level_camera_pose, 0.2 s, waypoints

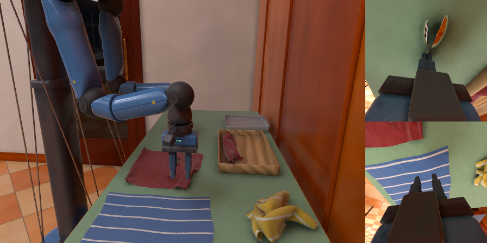R -9 359 679, 0 100 0, 99 0 -13, 30. L -9 449 1271, 2 100 0, 100 -2 -7, 3. Base. Camera 468, 0 29 96, 100 1 0
R498590420500600500599500487030 L498612568502600500600498493003 B500500500

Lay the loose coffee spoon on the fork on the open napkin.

L497613568501600500600500493000
